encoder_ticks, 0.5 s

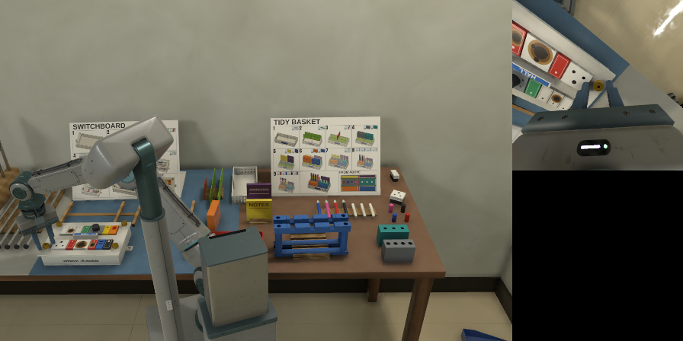R joints -33 43 36 72 -25 73 -133, 420 491 73, 0 0 -100, -39 92 0, 32. Torso joints 318. Base. Camera -884 161 1064, 81 -24 -54, -30 -95 -2
1667,2537,2460,2864,1762,2877,531,32,318,0,0,2048

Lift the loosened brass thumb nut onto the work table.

1575,2504,2289,2859,1885,2860,1261,32,318,0,0,2048
